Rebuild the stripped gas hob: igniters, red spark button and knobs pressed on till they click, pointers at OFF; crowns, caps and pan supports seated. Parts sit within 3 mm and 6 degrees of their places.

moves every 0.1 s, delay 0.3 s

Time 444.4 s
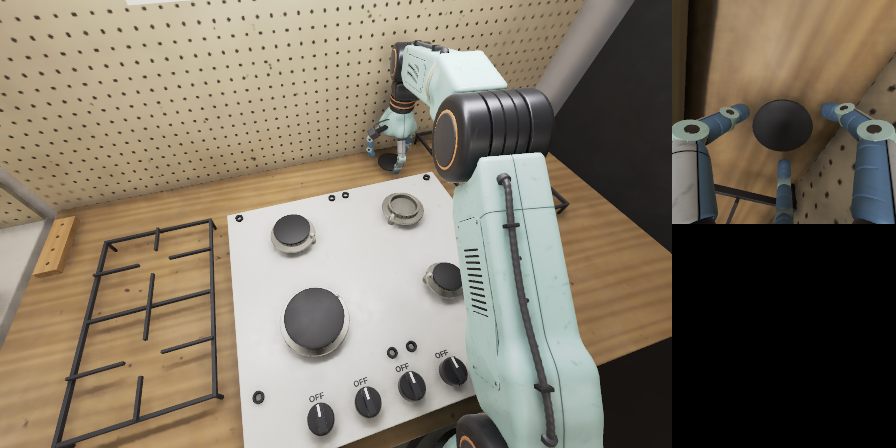C553 R540630405500600500483500599084t500448647i543524647m457525647e546552319 E483553

Rt500511500i491495500m500500499
Rt500512500i500501500
Rt500502499i495497498m506497498
Rt500506498i487492496m517490496
Rt500510497i478487493m525485493
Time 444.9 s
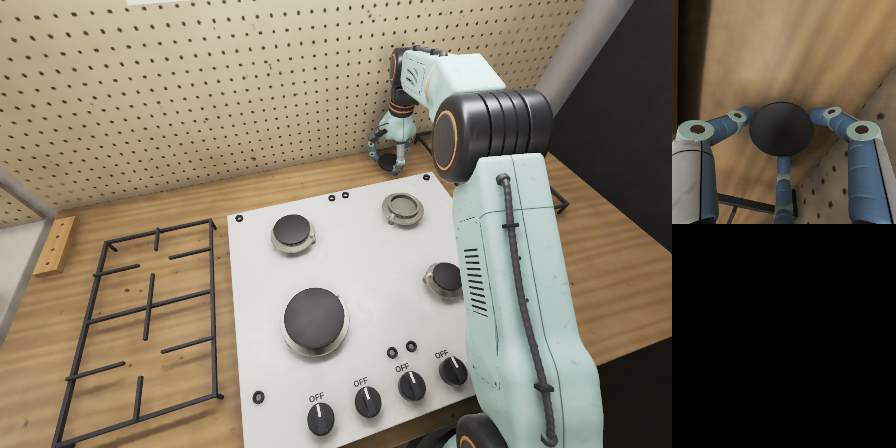C553 R540631405500600500483500599071t500457647i536521647m460523647e546552319 E483553

R500499500t500514497i477488493m524487493
R500493500i478490493m523488494
R500484498
R500472493i478491493m523489494
R499463485
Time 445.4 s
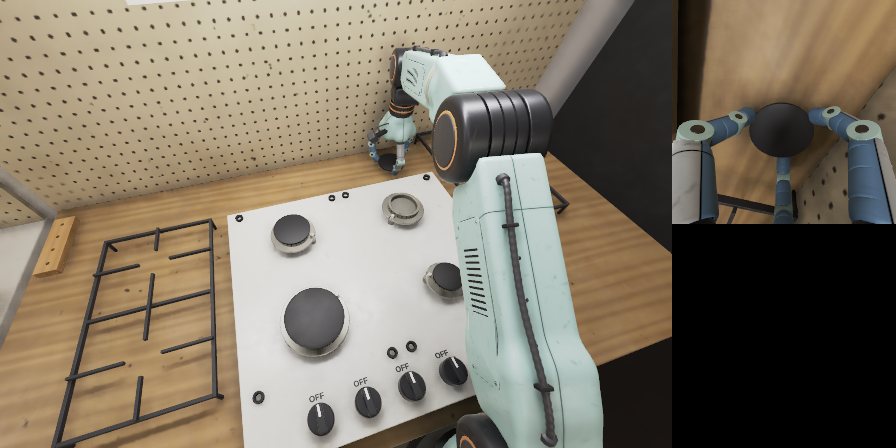C553 R540630405500600500483500599068t500456646i535518646m463521646e546552319 E483553

R498462472
R498466460
R498476452i477492493
R498484448
R498490446
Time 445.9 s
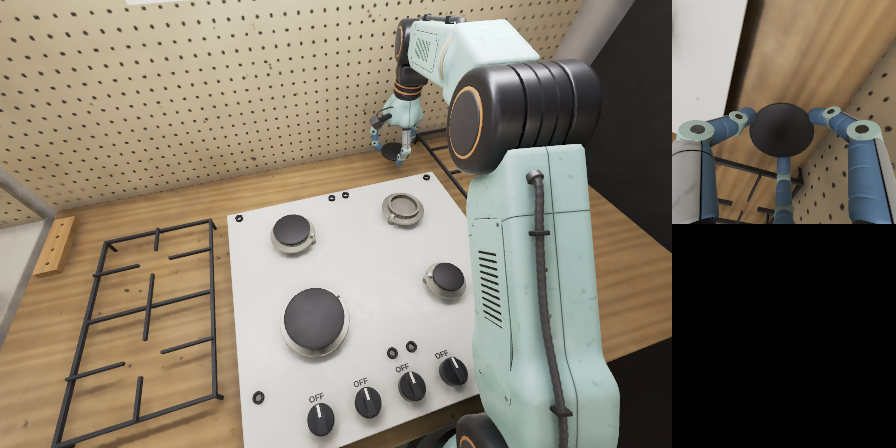C553 R539612391500600501483499599068t500456646i535519646m463521646e546536307 E483553

R497493445
R497494445
R498494448
R499495458
R499497470
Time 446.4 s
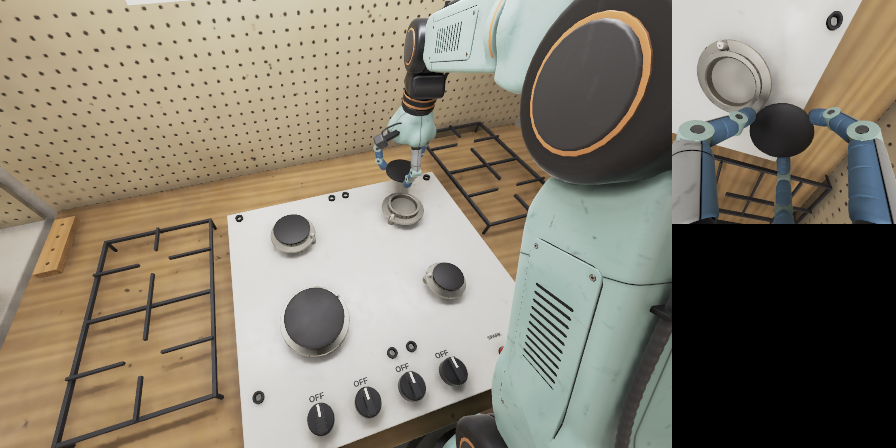C553 R538607364500600501483499599068t500456646i535519646m462521646e546517281 E483553

R499499484
Ri477492493m524490494
R500500500
hold
R500500500
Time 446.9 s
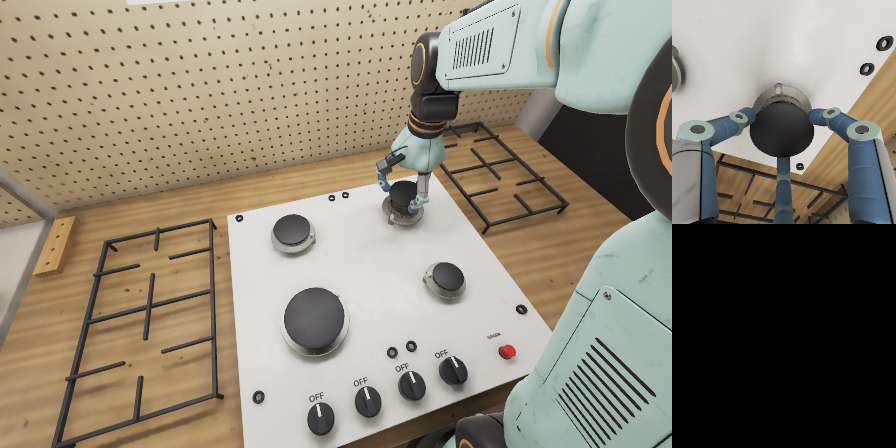C553 R538606350500600500483500599068t500456646i534520646m462521646e547512269 E483553

R500507501
R500515502500500499500
R500515501
R500510500
R500508500
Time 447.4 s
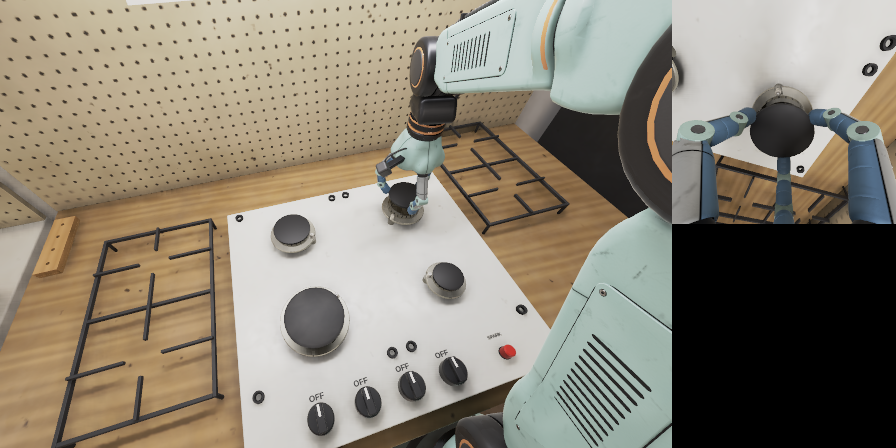C553 R538610351500600500483500599068t500457646i534520646m462522647e547513271 E483553

R500507500
R500504500
R500501500
hold
Ri477493493m525491493
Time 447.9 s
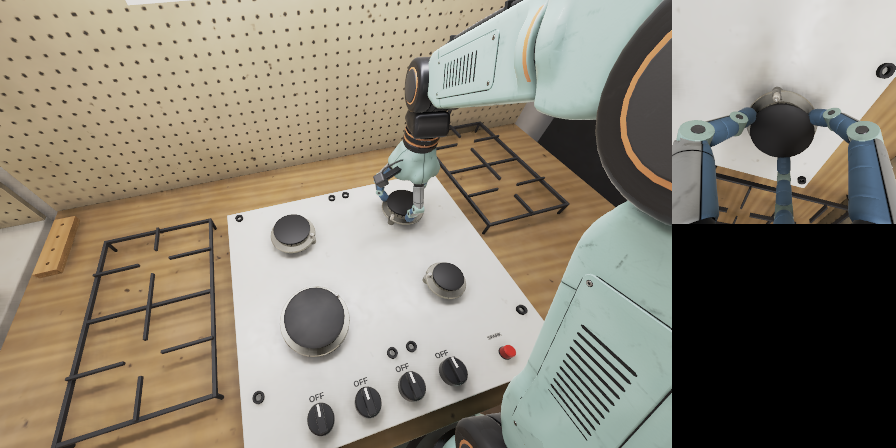C553 R538614351501600500483500599068t500457646i534520646m462522647e547513272 E483553

Rt500510498i483494496m519493496
Rt500503499i494498499m506497499
Rt500499500i501500500m499500500
R500499500t500497500i503501500m497501500
R500498500t500495500i504502500m496502500
R500497500t500483500i517510500m486509500
R501496501t500473500i526515500m477514500
R505489503t500469500i531518499m472516499
R512482506i521512499m481511499
R526483513499499500500
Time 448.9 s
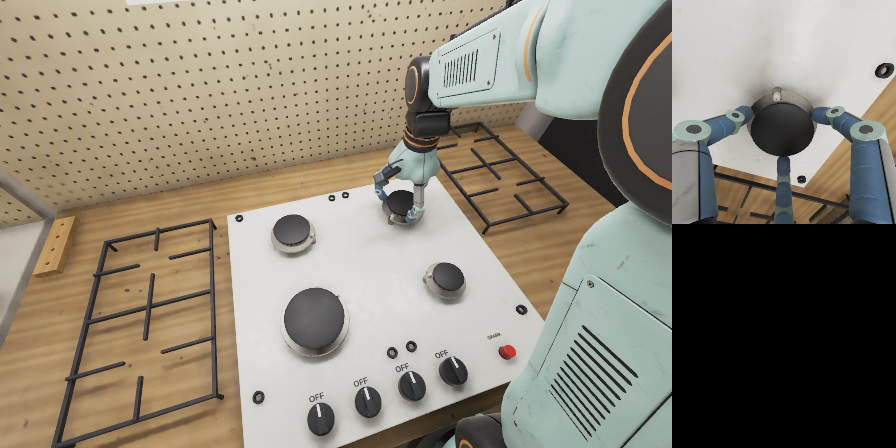C553 R538613351501600500483500599092t500445647i545526647m453527647e547513272 E483553

R540488521499498500500
R547493525499498500500
R547496525499498499500
R548498525499497499500
R548500526499497499500
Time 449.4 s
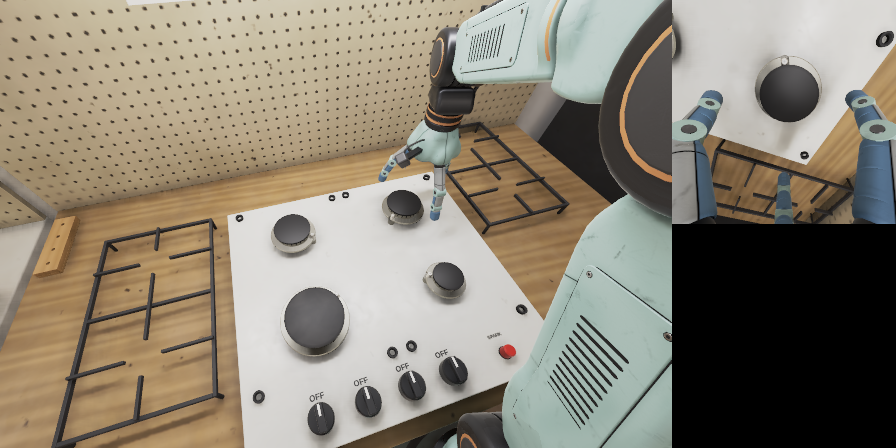C553 R551606358500600499481501598142t500418646i571541646m429541646e549515277 E483553

R548500526499498499500
R548500525499498499500
R548500525499498499500
R548501525500498499500
R548502525500498499500
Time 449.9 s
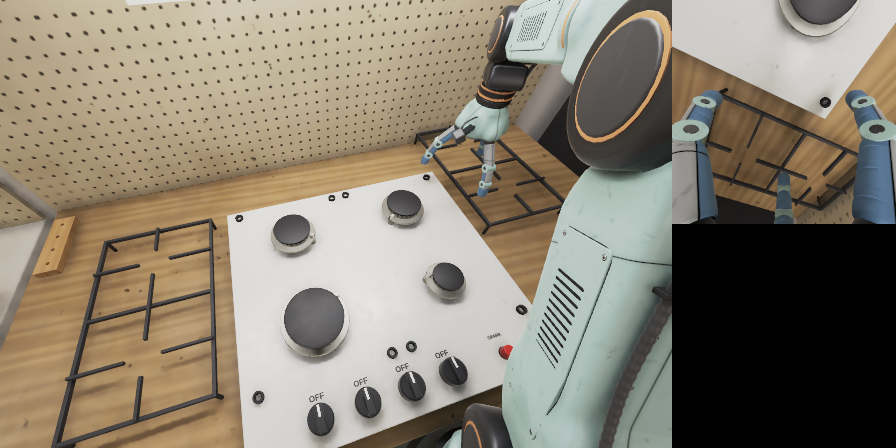C553 R577605372501600496476504597142t500418646i571541646m429541646e558524293 E483553

R548504525499498500500
R546510525499498500500
R542516523500498499500
R530520516500498499500
R517521509
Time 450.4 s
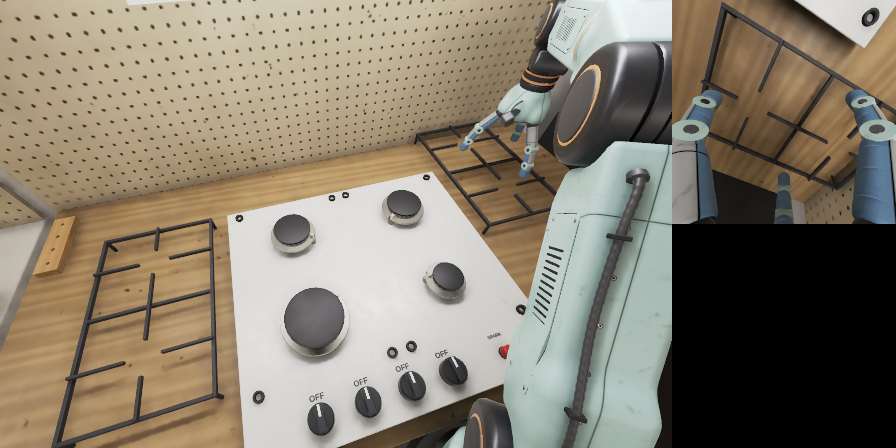C553 R606607387501600494472506596142t500418646i571541646m429541646e573541310 E483553

R507513504500499499500
R502504501
hold
hold
hold
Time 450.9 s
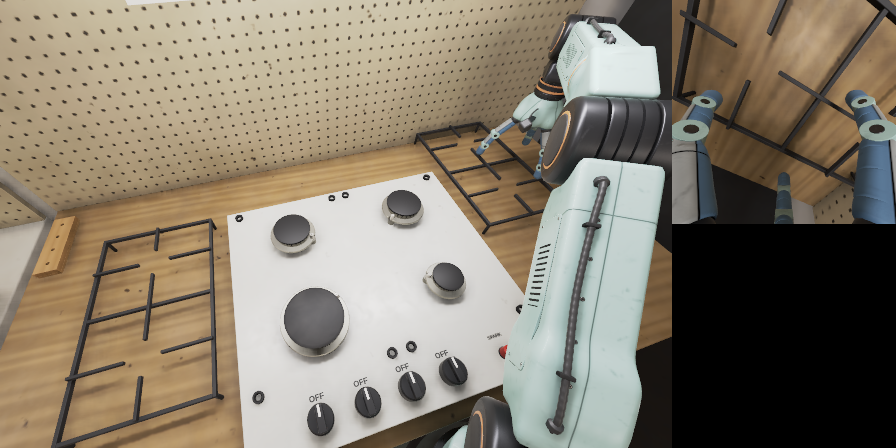C553 R615615392502600493470507595142t500418646i571541646m429541646e580552315 E483553

hold
hold
R499500501
hold
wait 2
R501509499500500501500
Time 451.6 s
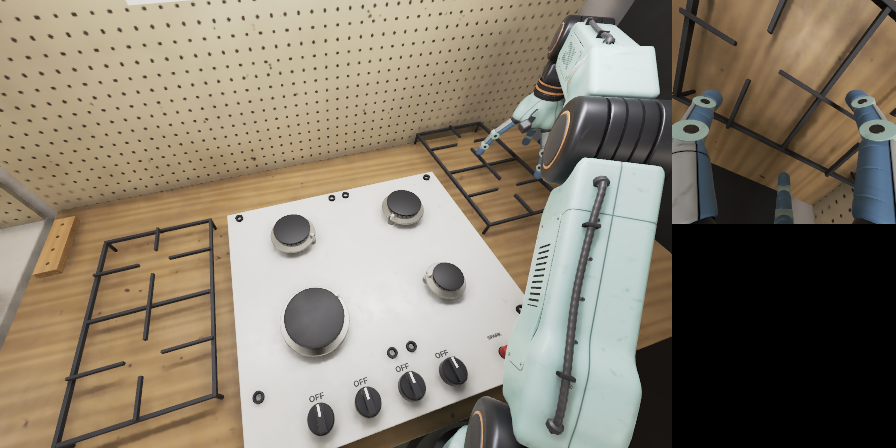C553 R615615392502600494470507595142t500418646i571541646m429541646e580552316 E483553

R501517498
R501519498
R501516499
R501511499
R500506499
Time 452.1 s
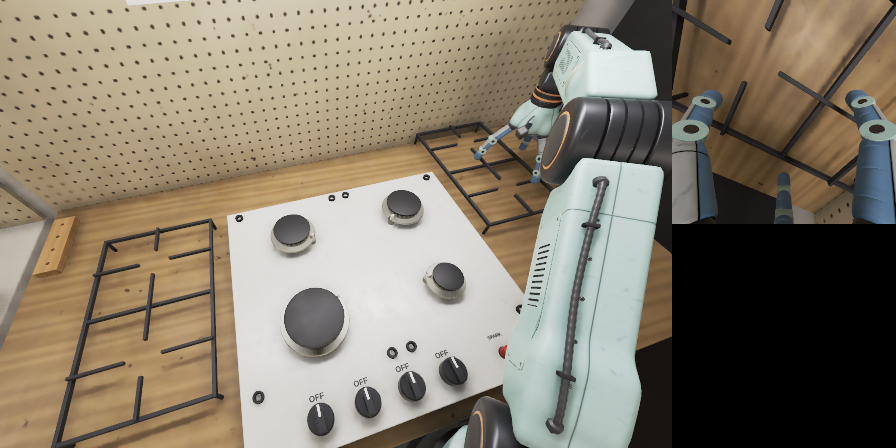C553 R615620391501600494470507595142t500418646i571541646m429541646e580552316 E483553

hold
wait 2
Rt500512500i489494500m511494500
Rt500513500
Rt500511500i490494500m510494500
R500500500t500500501i491494500m498502500
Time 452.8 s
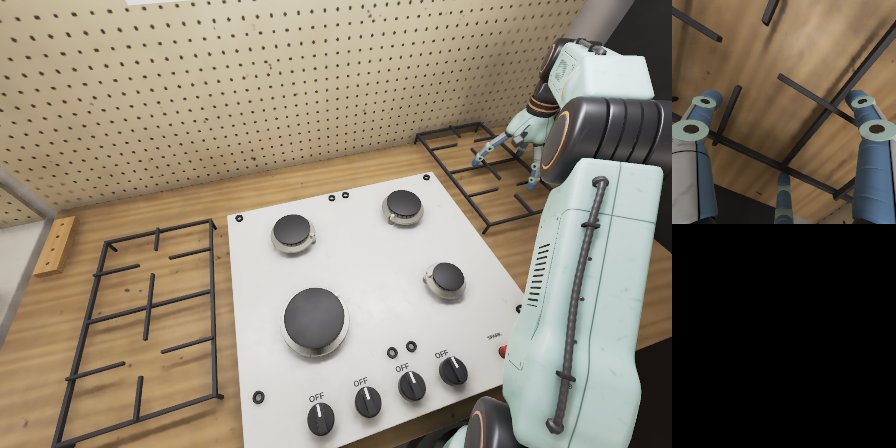C553 R615624391501600494470506595142t500419646i571541646m429541646e580552316 E483553

Rt500512504i480487504m521488504
Rt500531504i460475500m543476500
Rt500546499i445467491m560466489
Ri445467490m559470489
Ri444465490m558477490
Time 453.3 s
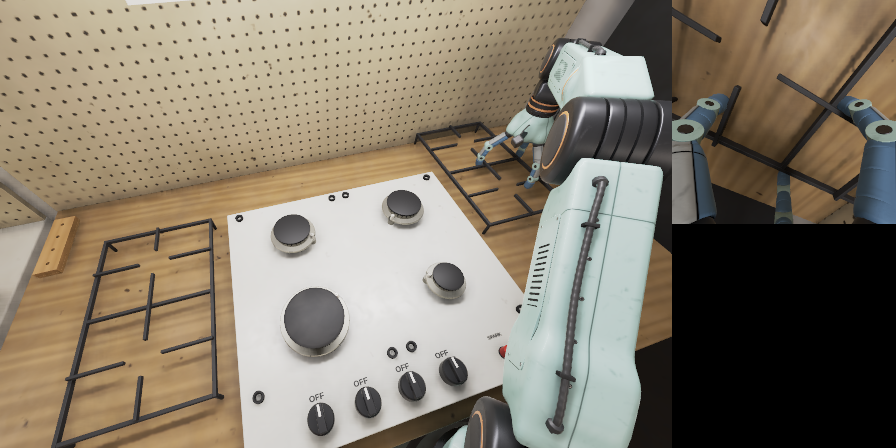C553 R615623391501600494470507595127t500427648i560536647m437534647e580552316 E483553

Rm558484490
Ri445463490m559485490
Ri445462490m559485490
Ri445461490m560485490
R499497501500499501500m560486489
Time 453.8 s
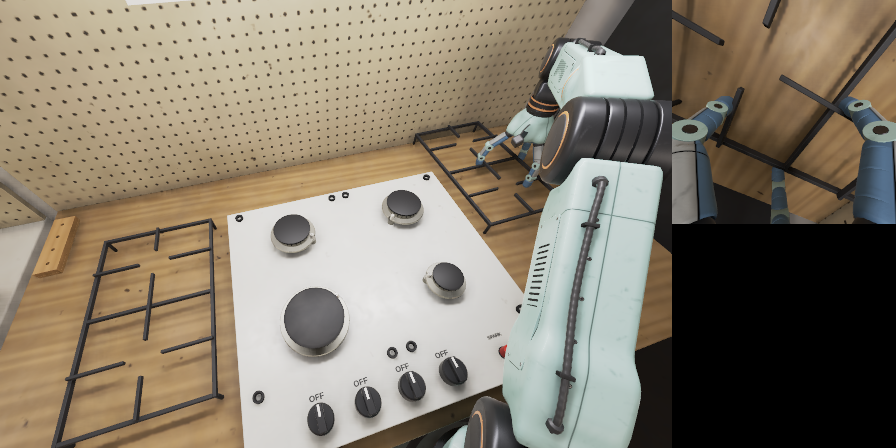C553 R615623391502600493471507595122t500432648i561538647m439526648e580552316 E483553

R499491501
R498482500t500539498i444460489m560487489
R497472499
R493465495501499501500
R488460488
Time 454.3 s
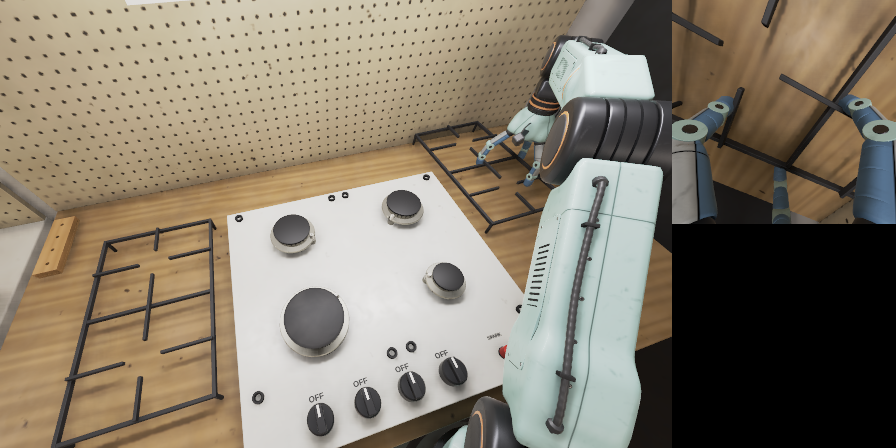C553 R615621390502600492472508596122t500432648i564537647m441528648e579552315 E483553

R482458480t500538498i439464490m556485489
R478465473501501502500
R474476468i436466490m555482489
R471485465
R470491464500501501500t501536499i435467490m554481489
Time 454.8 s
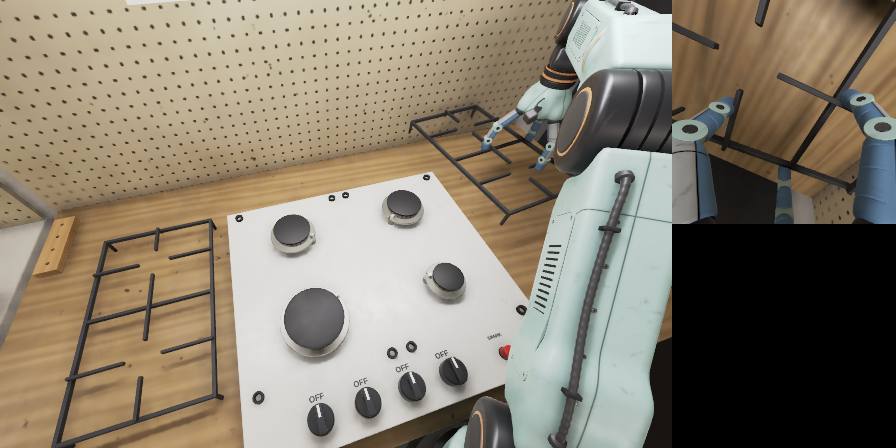C553 R608603383502600493472507596122t500434648i568534646m445533648e573538306 E483553

R470495464
R470497464500501502500t501535499
R470497464
R470497464500501502500t501534498i434467489
R470498463t501534498
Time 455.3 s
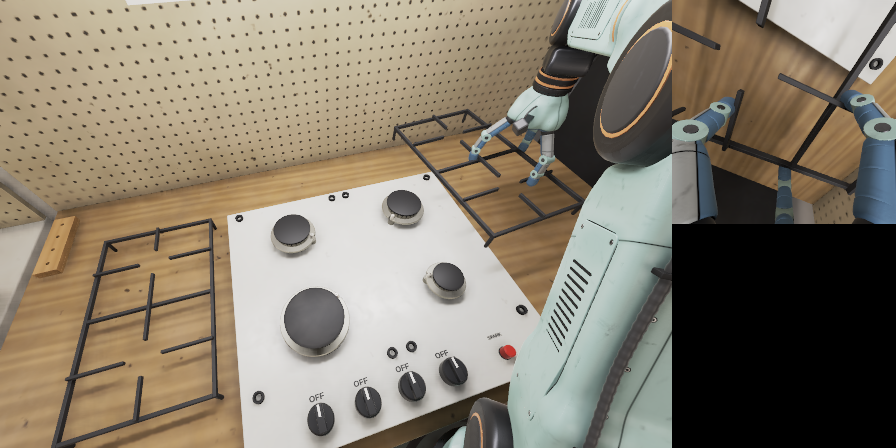C553 R591599361503600494474506596122t500434649i568535646m445533648e560520287 E483553

R471498463499501502500t501534499
R470498464499501502500t501533499i434468489m554481490
R470499465500501502500t502533499i433468489
R470501464500501502500t502533499
R472504466t502532499m554482490
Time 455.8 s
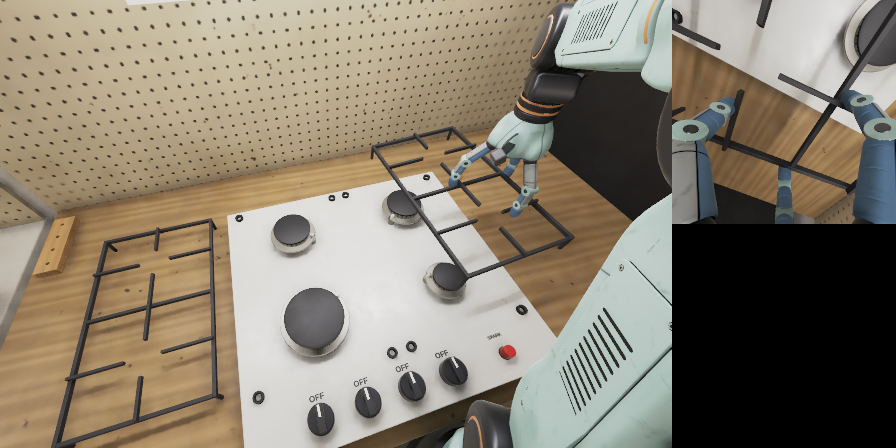C553 R576599343503600494475507597122t500434649i567535646m444533648e551511267 E483553

R475507469500501502500t502532499
R481510477t502532499i433468489
R488511486t502531499
R495508494t502531499m554483490
R498503498t502531499i432468488
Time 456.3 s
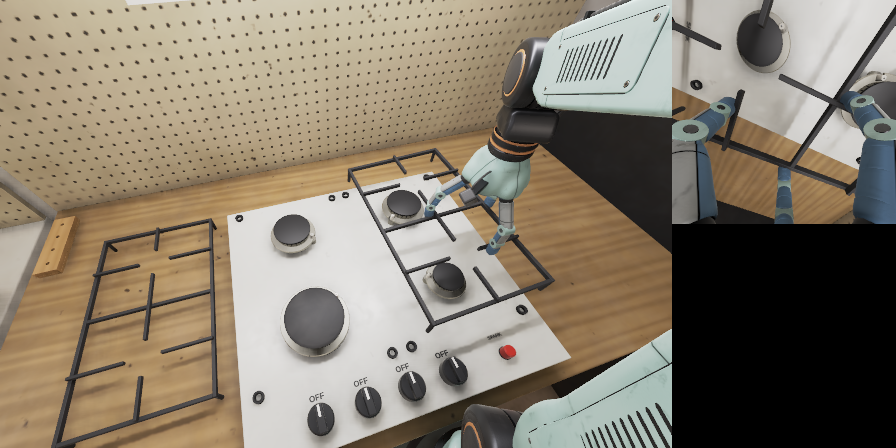C553 R562604326503600494477506597122t500434649i567536646m444533648e547508250 E483553

Rt502530499m553483490
Rt502530499
R500498500500501502500t503530499i432468488
Rt503530499m553484490
R500498500500500502500t503529500i432468488
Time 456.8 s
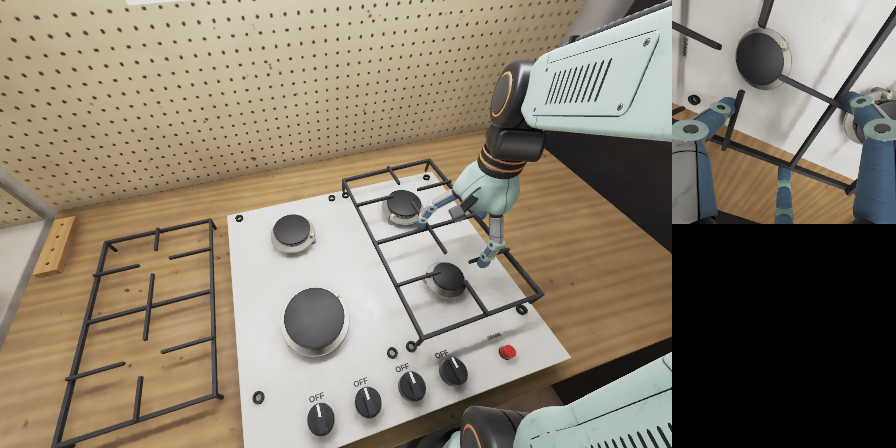C553 R561606325502600494477506597122t500434649i566537646m443533648e547508250 E483553

Rt503529500m554484491
Rt503529500i432468488
R500501499501500502500t503528500m554485491
R500507498502501502500t503528500i431468488
R500510498502501502500t503528500
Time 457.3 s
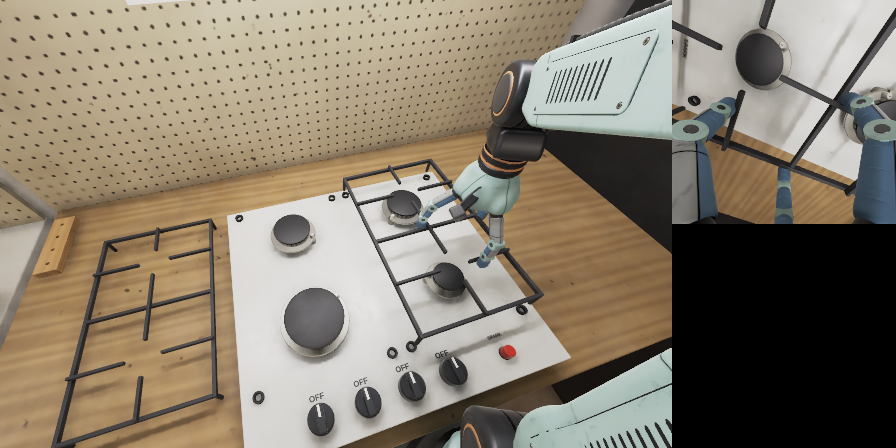C553 R561606325502600494477507597122t500435649i566537646m443533648e547508250 E483553

R500508499t503528500
R500506500t503527500
R500505500t503527499i431468487
R500504500t503527499
Rt503527499
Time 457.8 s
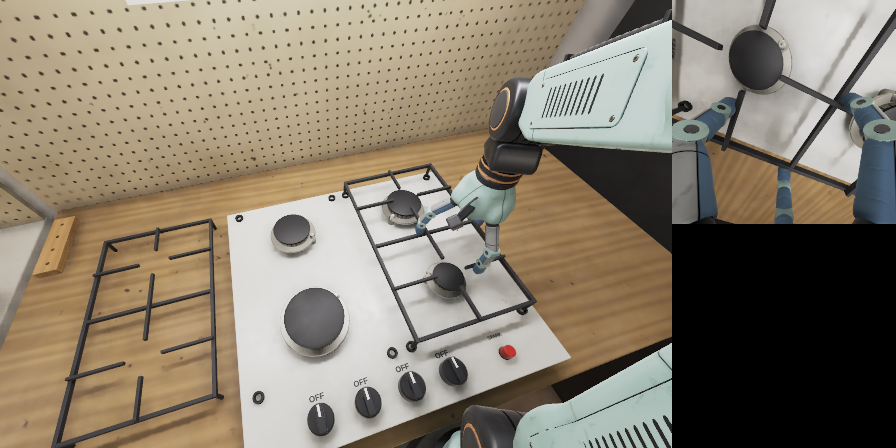C553 R561611324501600495478505597122t500435649i566537646m443533648e547508251 E483553

Rt503527500
Rt503527500i431468487m555485490
Rt503527500
R500502500500500500500t502513501i463482502m529489500
R500501500t500499500i500500501m500500501
Rt500498500i502501500m498501500
R500500499t500497500i503502500m497503500
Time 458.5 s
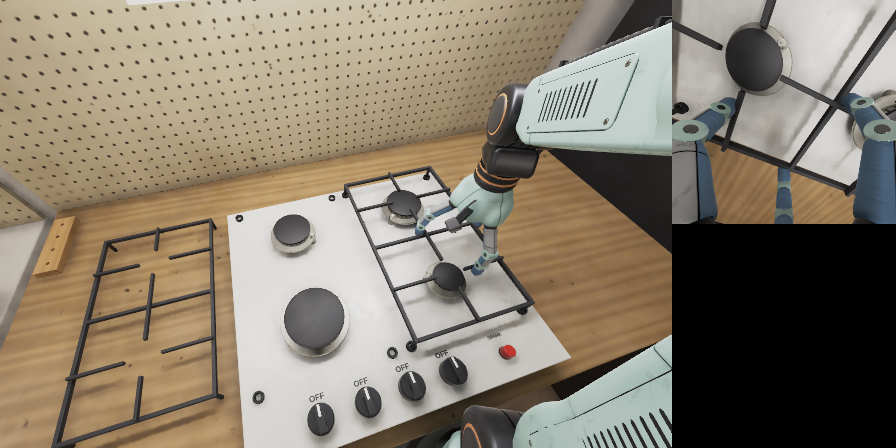C553 R561612324502600495478505597123t500434648i566538646m442533648e547508252 E483553

R500499500t500489500i504502501m491506500
R500497500t500486499i503502501m489508499
R498492500500499500500m492505499
R495485499500497500500i499500500
R486482498501492501500t500499499
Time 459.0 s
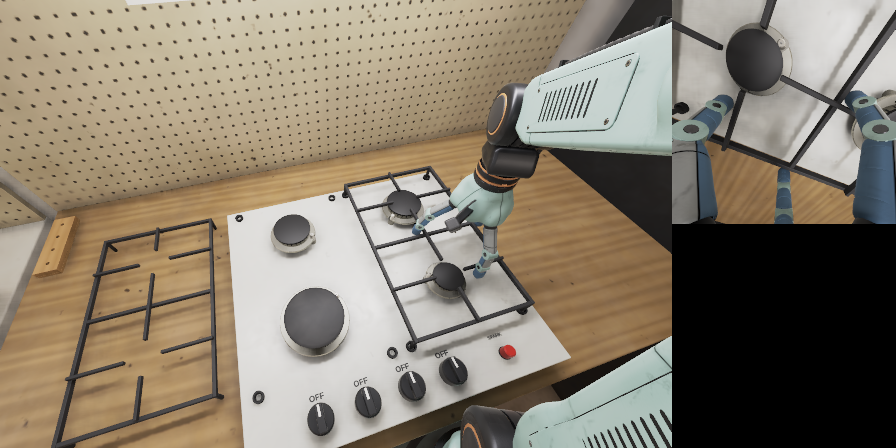C553 R561612324501600495478505597142t500423648i572541646m432539648e547508251 E483553

R472483497501483501500
R459486495500476501500
R451491494500472502500
R448496493501471502500
R448498493501470502500m500500499
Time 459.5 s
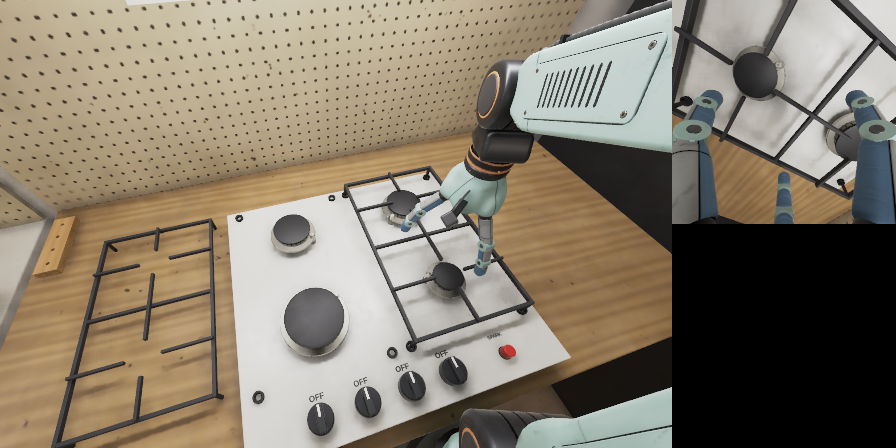C553 R550603323501600496456504590142t500418647i571541646m429541647e548508244 E483553

R447499493500470502500
R447500494500471502500
R446501493501471502500
R446501493501470502500
R446501492501470501500
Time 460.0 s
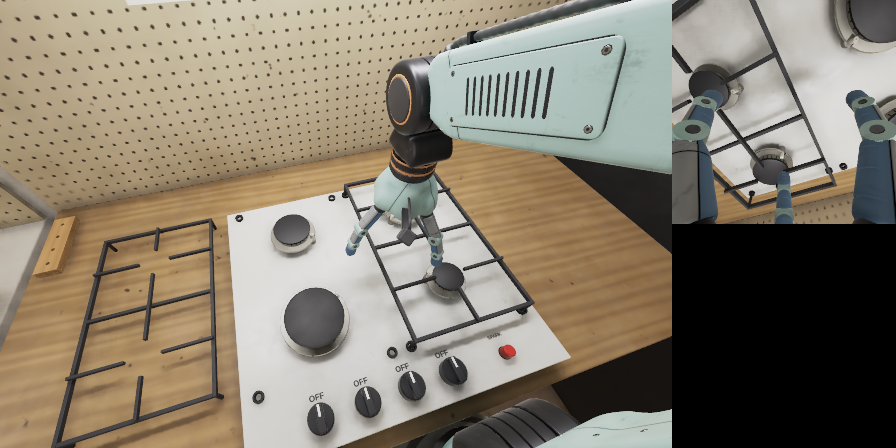C553 R521602319501600498415502553142t500418647i571541646m430541647e554507246 E483553

R447501493501470501500
R447501492500470501500
R447501492500471501500
R446501492501470501500
R446501492501470501500
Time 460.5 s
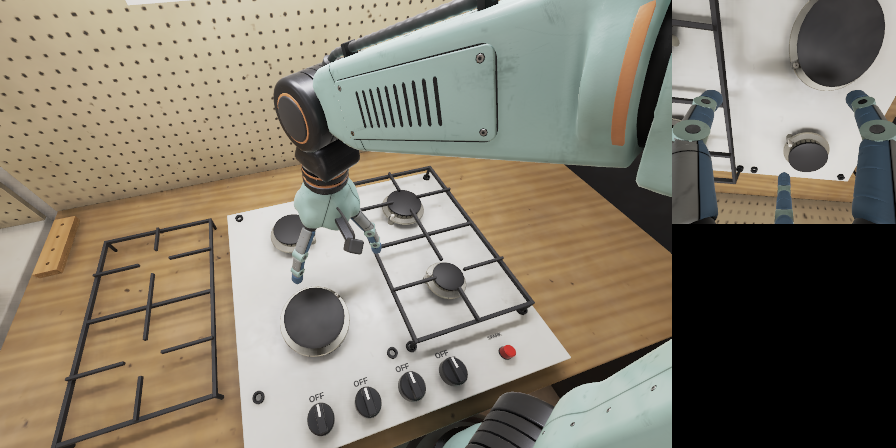C553 R493602314501600500400501500142t500418647i571541646m429541646e550509257 E483553

R447501491501471501500
R446501491501470501500
R447500491501470501500
R448500491501471501500
R448501491501471500500
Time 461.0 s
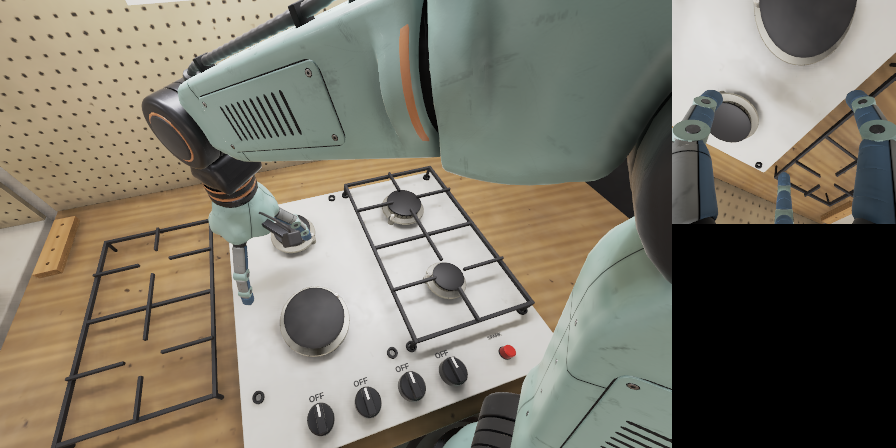C553 R463602309500600502416501446142t500418647i571541646m429541646e535513266 E483553

R447501491501471500500
R448501490501471500500
R448501490501471500500
R447502490501471500500
R447505490501471500500
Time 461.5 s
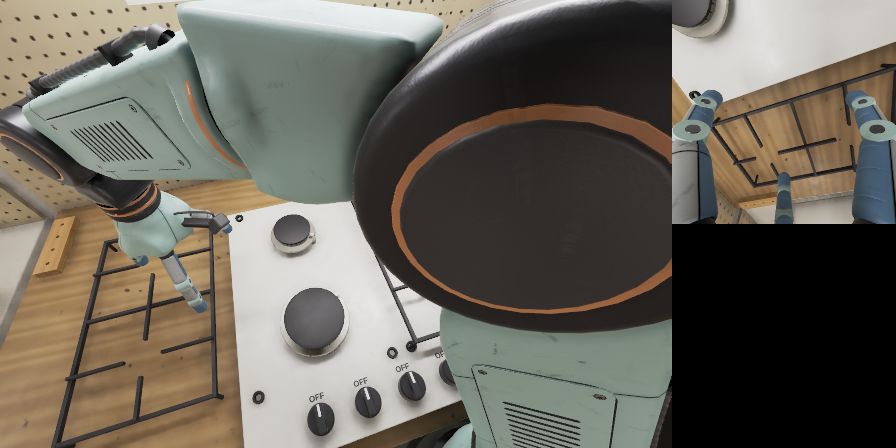C553 R432602303500600504462504408142t500418647i571541646m429541646e515522271 E483553

R451511490502471499500
R454519491502471499500
R464525493501475500500
R479527496501481500500
R492520499501488500500
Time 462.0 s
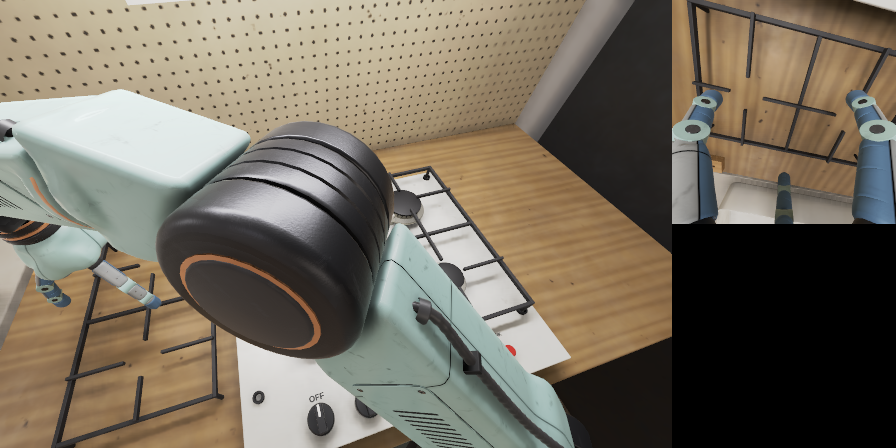C553 R405608298500600506515506401142t500418647i571541646m429541646e492539271 E483553

hold
hold
hold
hold
R500509501
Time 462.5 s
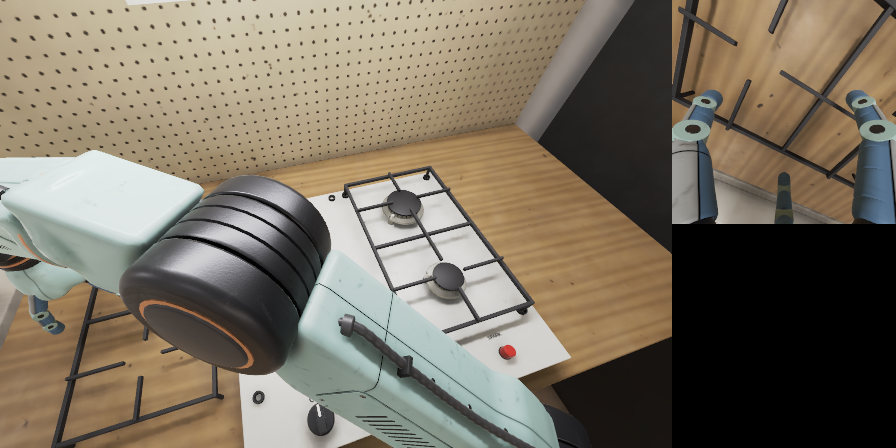C553 R402615297499600507530507405142t500418647i571541646m429541646e486544271 E483553

R499517502
R499519502
R500515501
R500510500
R500506500
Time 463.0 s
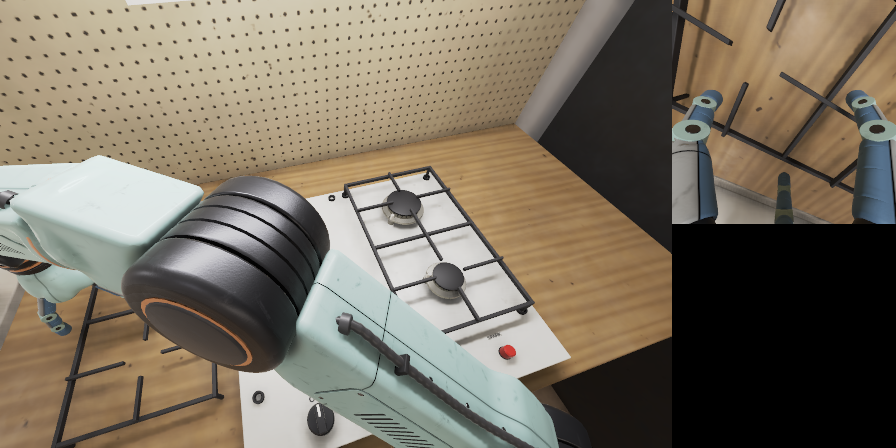C553 R402620297499600507529507405142t500418647i571541646m429541646e486545271 E483553

hold
hold
hold
Rt500512500i489494500m511493500
hold
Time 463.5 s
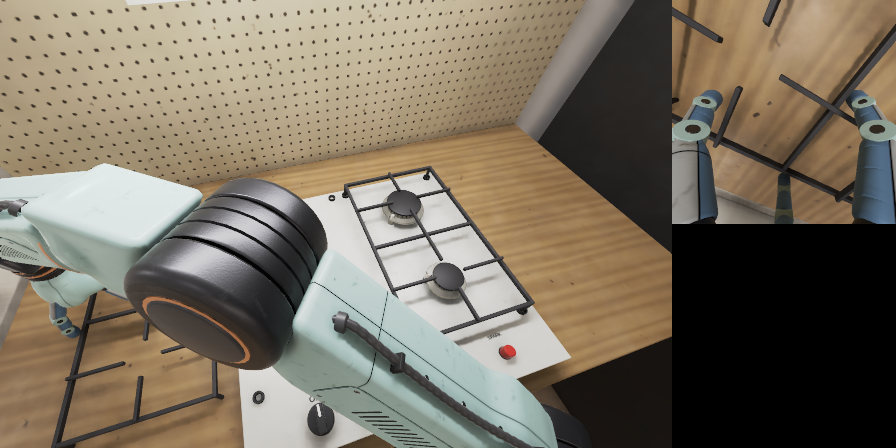C553 R402624298499600507529507405142t500418647i571541646m430541646e485546272 E483553

Rt500511500i490494500m510494500
Rt500503500i500498500m501500500
Rt500512504i480486504m522489504
Rt500529503i458474500m544476499
Rt500543500i443465491m559467490
Rt500543499m558470490
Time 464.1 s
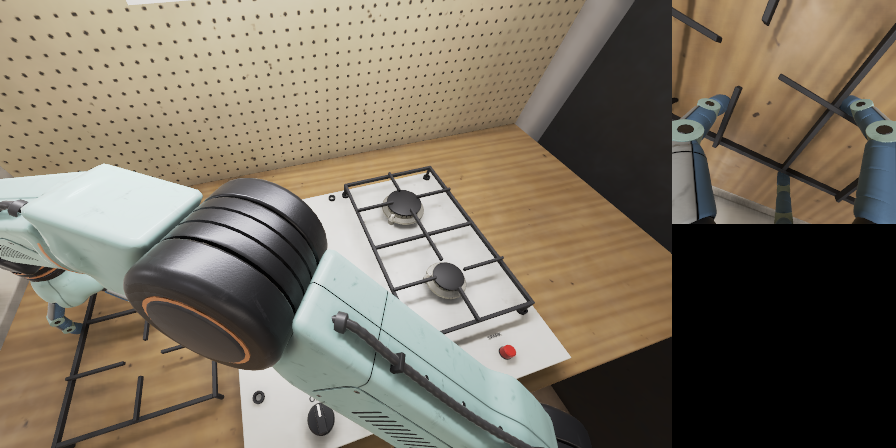C553 R402624298499600507529507405129t500428647i562538646m437536646e485546272 E483553

Ri444464490m558477489
Ri445463491m558483490
Rm559484490
Rm559485489
hold
R500497500i444461490m559484489
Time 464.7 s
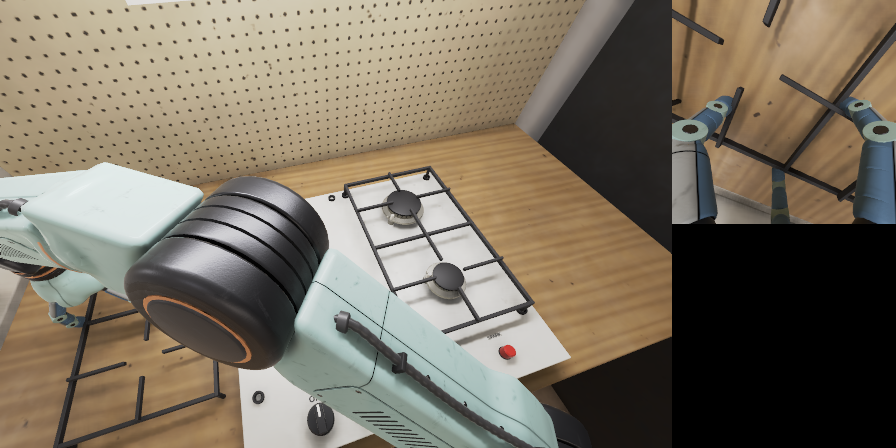C553 R401623298498600507529507404122t500432648i562538647m440527648e486545272 E483553

R500491500
R502482500t500538498m558484489
R505472500
R512464502500500498500i440464491
R522463505499501498500
R531467507
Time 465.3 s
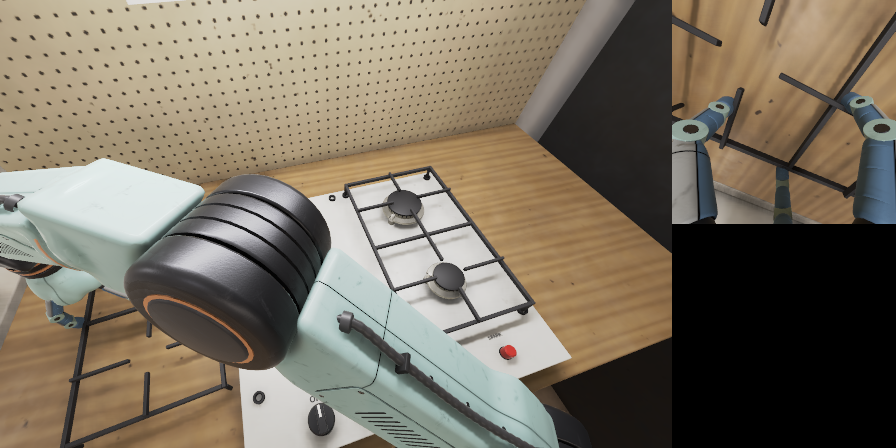C553 R402617298498600507529507405122t500433649i566536646m444531648e488543271 E483553

R539475508500501499500i438465491m555482489
R543483509500501498500
R546490510t501536499
R547494510499501498500
R547496510
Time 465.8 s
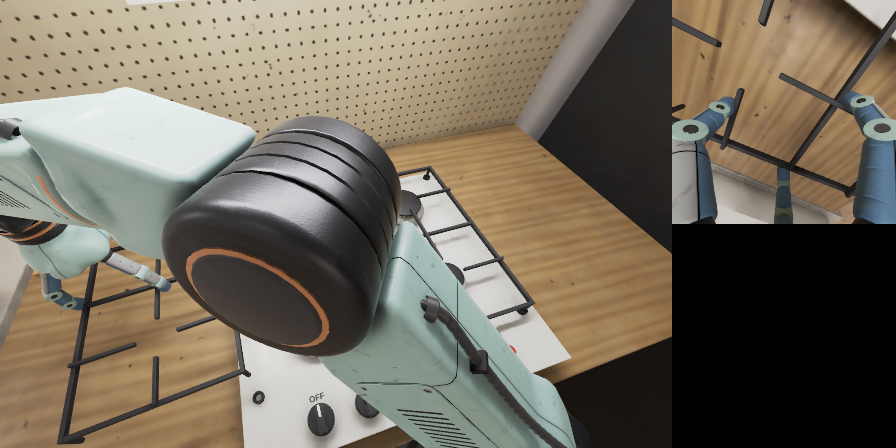C553 R419603302497600507527507404122t500434649i567537646m444532648e503529271 E483553

R546497509500501498500
R546498509500502498500t501535499i437465490m555483489
R546499510
R546499510
R544500509499501497500t501534499m555484489
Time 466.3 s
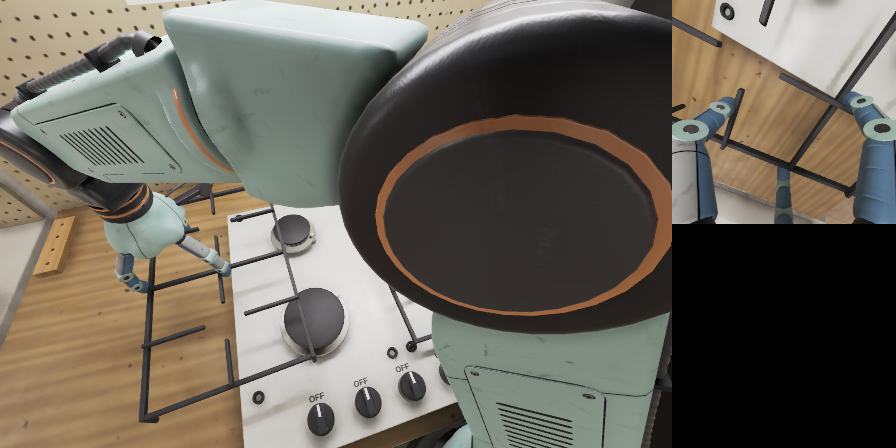C553 R445602307497600507525507404122t500434649i567536646m444532648e524517270 E483553

R540502508
R532504507500501498500t501534499i436465490
R523506505t501533499
R513505503t501533499i436466490m554484490
Rt502533499
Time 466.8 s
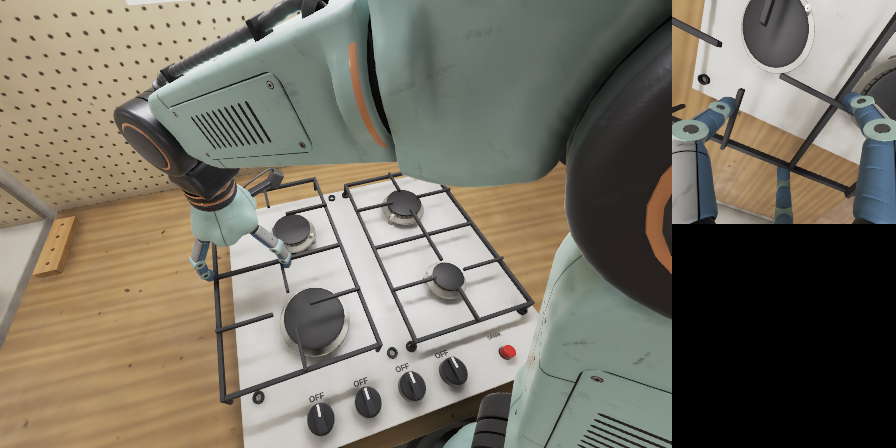C553 R467604313498600506524506403122t500434649i567536646m444532648e538512265 E483553

Rt502533499i435466490
R500498499t502532499m554485490
R500498499499500497500t502532499
R500498500t502532500
Rt502532499
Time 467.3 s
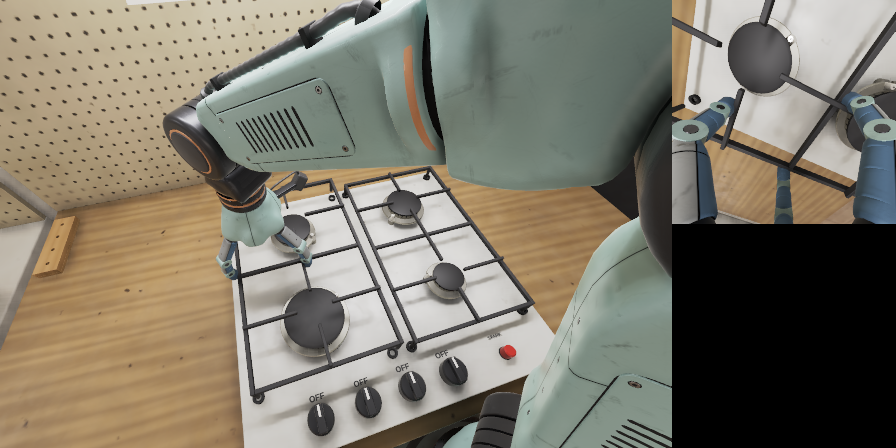C553 R470606313498600506524507403122t500434649i566537646m444532648e540512265 E483553

Rt502531499m554486490
Rt502531499i434466489
Rt502531500
R501498499t502531500
Rt502530500
Rt502530500m553487491
Rt502530500i434467489
